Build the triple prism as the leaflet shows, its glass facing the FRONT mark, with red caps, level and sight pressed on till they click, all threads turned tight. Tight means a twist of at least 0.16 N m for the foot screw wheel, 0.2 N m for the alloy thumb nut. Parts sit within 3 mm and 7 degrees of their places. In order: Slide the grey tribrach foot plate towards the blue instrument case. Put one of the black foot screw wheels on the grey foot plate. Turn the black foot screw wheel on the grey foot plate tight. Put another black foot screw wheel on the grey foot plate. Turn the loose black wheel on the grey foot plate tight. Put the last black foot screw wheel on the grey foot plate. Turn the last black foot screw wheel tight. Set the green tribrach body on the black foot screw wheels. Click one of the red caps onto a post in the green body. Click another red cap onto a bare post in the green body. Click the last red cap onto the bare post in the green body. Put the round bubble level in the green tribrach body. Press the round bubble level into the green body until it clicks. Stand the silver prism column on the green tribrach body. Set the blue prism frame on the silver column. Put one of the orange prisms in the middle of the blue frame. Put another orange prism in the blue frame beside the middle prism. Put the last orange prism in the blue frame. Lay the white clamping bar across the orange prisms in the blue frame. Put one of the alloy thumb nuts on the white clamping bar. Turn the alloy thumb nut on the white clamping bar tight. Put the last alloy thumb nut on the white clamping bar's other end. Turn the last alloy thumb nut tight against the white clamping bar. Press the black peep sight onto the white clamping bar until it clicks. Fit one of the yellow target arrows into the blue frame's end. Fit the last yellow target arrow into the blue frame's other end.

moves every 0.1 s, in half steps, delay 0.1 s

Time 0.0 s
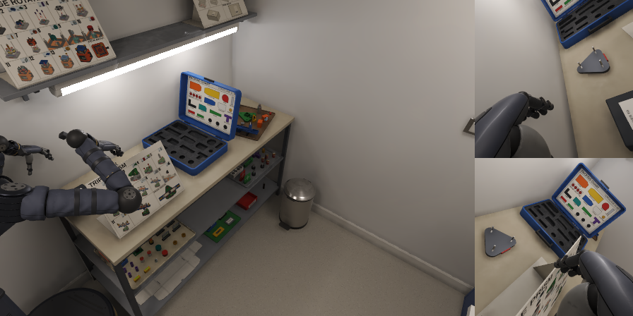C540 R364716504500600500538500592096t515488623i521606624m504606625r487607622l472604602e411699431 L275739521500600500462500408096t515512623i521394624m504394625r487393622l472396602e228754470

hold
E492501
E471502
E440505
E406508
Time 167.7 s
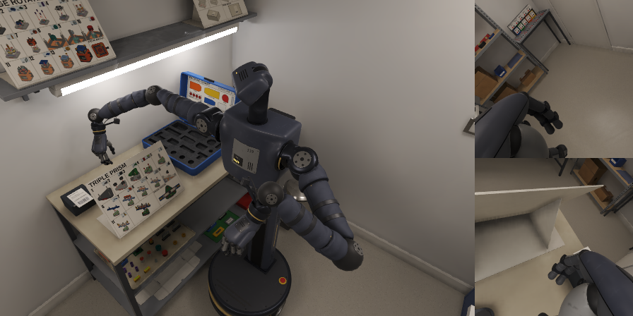C540 R346744544512597520492521402049t515515624i524579625m506579625r490540566l479539560e412666572 L506701386501600500585500553021t515471625i524435625m507435625r490459566l479461560e590699378

R484432434466512530500
R491438455462512530500
R495446475463512526500
R499450490465512522500
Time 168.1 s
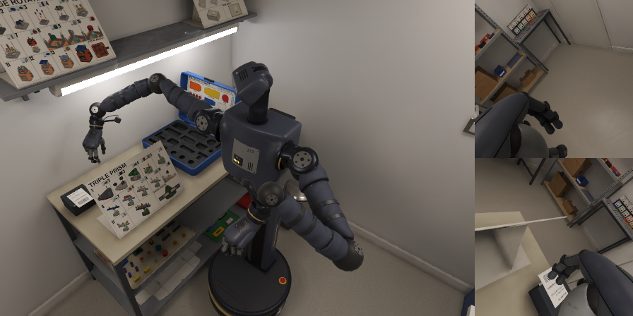C540 R343730530491600497482495402049t515515624i524579625m506579625r490540566l479539560e419654577 L506702385500600500585499553021t515471625i524435625m507435625r490459566l479461560e590698378

R502446496463512520500
R508434501459510521500
R516422502457508523500
R526414505455504525500
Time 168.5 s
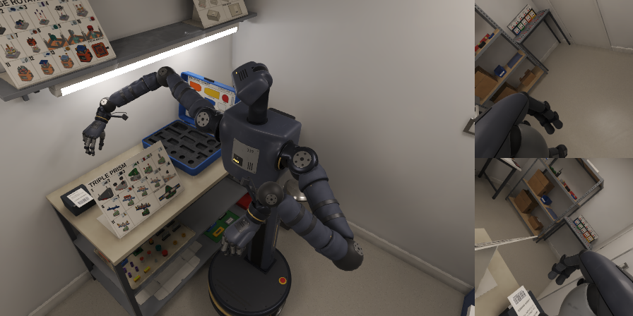C540 R343717529475592471477465409049t515515624i524579625m506579625r490540566l479539560e430652586 L506702386501600500585499553021t515471625i524435625m507435625r490459566l479461560e590698378

R531406508454502527500
R537402514454500529500
R541404525458500531500e575542549
R539416529464502528500e568544540
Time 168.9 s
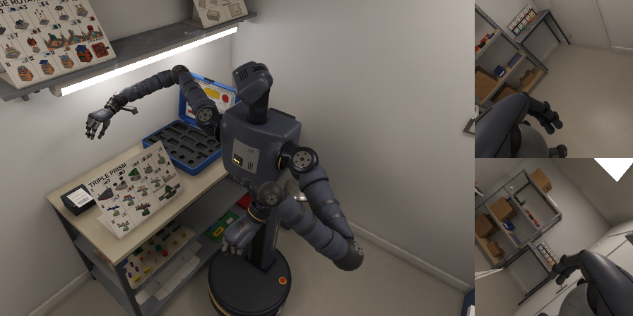C540 R348699530459574446485437424049t515515624i524579625m506579625r490540566l479539560e441655594 L506701386500600500585499553021t515471625i524435625m507435625r490459566l479461560e590698378

R531440526473502521500e549532526
R518466516484500512500
R507486505493498505500
hold
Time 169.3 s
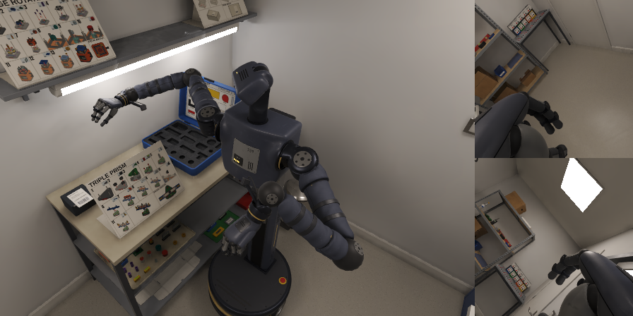C540 R355684535448554434496421439049t515515624i524579625m506579625r490540566l479539560e452662601 L506701386500600500585500553021t515471625i524435625m507435625r490459566l479461560e590698378

R498500500500500500500
hold
B498500500
B490500502
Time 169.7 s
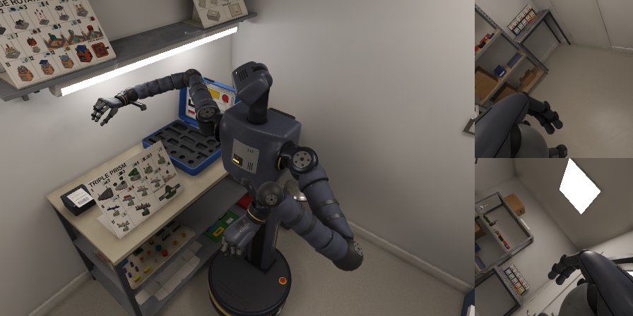C540 R354684535448553434496421439049t515515624i524579625m506579625r490540566l479539560e452663601 L506701386500600500585500553021t515471625i524435625m507435625r490459566l479461560e590698379

B478500504
B465500506
B455500507
B446500509
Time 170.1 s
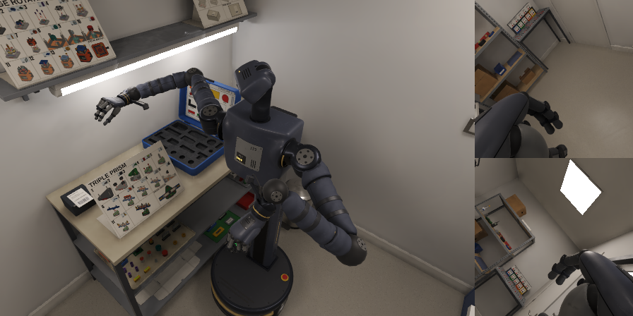C540 R358684538449554433497421439049t515515624i524579625m506579625r490540566l479539560e456663607 L512702391501600501584499554021t515471625i524435625m507435625r490459566l479461560e597698386

B440499510
B436499511
B434499511
B435500510
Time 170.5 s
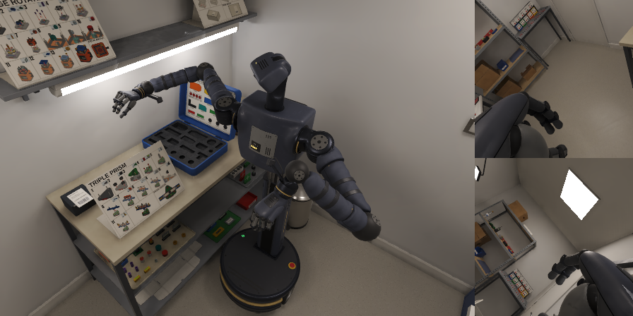C540 R375684556451554431499421439049t515515624i524579625m506579625r490540566l479539560e471663629 L533701414500600500582500557021t515471625i524435625m507435625r490459566l479461560e620698414

B439500510
B446500510
B454500510
B465500507
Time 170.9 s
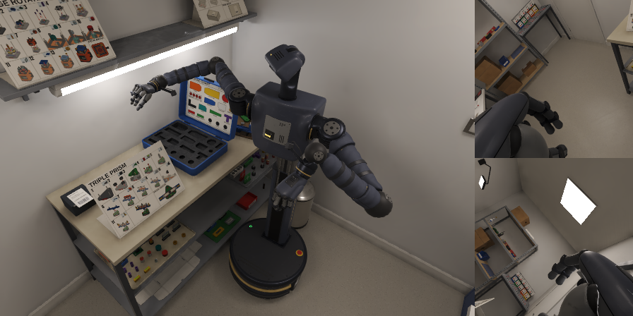C540 R390684572453553430501421439049t515515624i524579625m506579625r490540566l479539560e482663646 L552701435500600500581500559021t515471625i524435625m507435625r490459566l479461560e637698435

B477500505
B489500502
B497500497
B501500489
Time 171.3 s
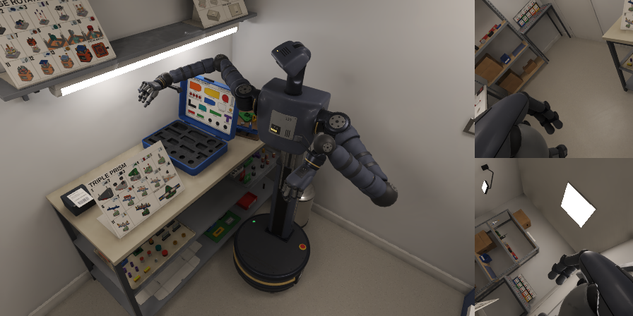C540 R394684577453553429502421439049t515515624i524579625m506579625r490540566l479539560e485663651 L558701442500600500580500560021t515471625i524435625m507435625r490459566l479461560e641698441

B501500478
R501500504 B500500468
L501498506 B500500460
B500500452
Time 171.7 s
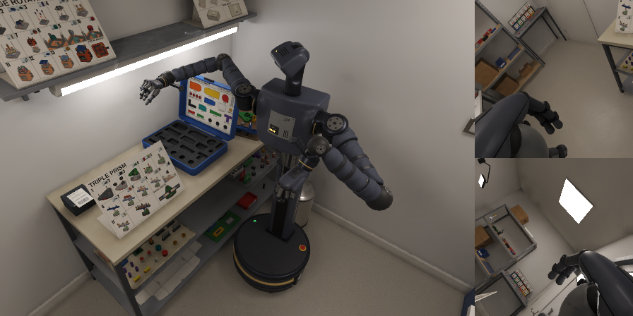C540 R395684589449554433497421439049t515515624i524579625m506579625r490540566l479539560e493662658 L549702442500600500584499554021t515471625i524435625m507435625r490459566l479461560e631699435

R500500502 L498500500 B500500444
B500500438
R500500500 L498500500 B500500432
B500500427
